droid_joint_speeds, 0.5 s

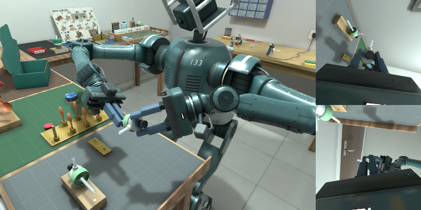R joints 97 36 -93 102 -49 21 121, 485 71 172, 18 94 -29, -93 6 -36, 7. L joints 99 71 -87 130 -115 30 117, 482 137 196, 71 -64 -29, 10 -32 94, 37. Torso joints 243. Base. Camera 755 437 489, -65 -57 -51, -67 74 3

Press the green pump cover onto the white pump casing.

[0.01, -0.01, 0.00, 0.00, 0.00, 0.00, 0.01, 1.00, 0.00, 0.00, 0.00, 0.00, 0.00, 0.00, -0.01, 0.46, 0.000, 0.000, 0.000, 0.000]
